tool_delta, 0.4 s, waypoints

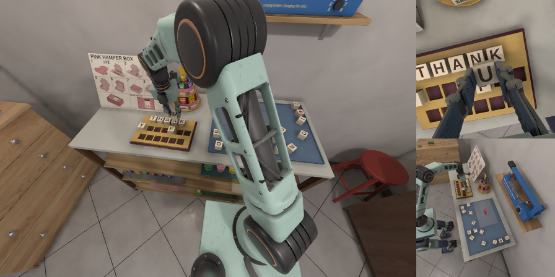R -171 489 515, 3 98 17, 99 -1 -13, 33. Base. Camera 1431, 0 81 59, 100 0 0

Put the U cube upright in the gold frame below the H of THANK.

R465408513500500502495 B500500500
